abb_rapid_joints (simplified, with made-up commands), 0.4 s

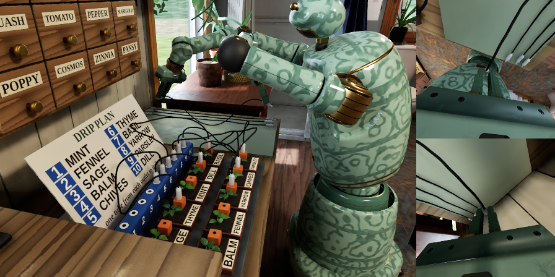R joints 132 13 -110 65 -111 79 -113, 773 -93 95, 46 0 -89, 53 80 27, 12. L joints 135 3 -92 104 -81 107 63, 356 -35 112, -38 13 -92, -4 -99 -12, 11. Torso joints 86. Base. Camera 399 1019 463, 14 -89 -44, -99 -16 -1
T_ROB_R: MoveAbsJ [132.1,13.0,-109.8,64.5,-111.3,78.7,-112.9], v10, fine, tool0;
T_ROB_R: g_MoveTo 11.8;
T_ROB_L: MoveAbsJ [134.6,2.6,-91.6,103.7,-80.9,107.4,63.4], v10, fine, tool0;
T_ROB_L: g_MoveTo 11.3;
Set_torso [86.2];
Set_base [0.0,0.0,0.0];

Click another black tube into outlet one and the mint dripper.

T_ROB_R: MoveAbsJ [132.5,12.8,-101.9,61.3,-99.7,90.9,-96.1], v200, fine, tool0;
T_ROB_R: g_MoveTo 0.4;
T_ROB_L: MoveAbsJ [146.1,10.6,-92.6,111.7,-86.9,111.0,65.7], v200, fine, tool0;
T_ROB_L: g_MoveTo 0.0;
Set_base [0.1,-0.3,0.0];
